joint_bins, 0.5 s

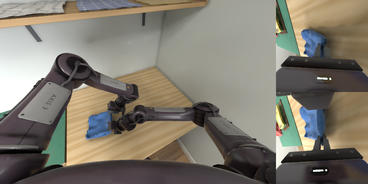R joints 56 16 -94 102 -37 -29 141, 337 176 871, 11 62 -78, 19 -78 -60, 8. L joints 97 1 -139 83 -79 11 -1, 448 201 870, -8 59 -81, 18 -79 -59, 8. Torso joints 782. Base. Head 0 50. Camera 133 0 1488, 64 0 -77, 0 -100 0

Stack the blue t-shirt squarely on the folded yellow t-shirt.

154 105 150 138 50 118 186 16 163 164 147 170 134 133 130 10 127 128 128 128 128 128
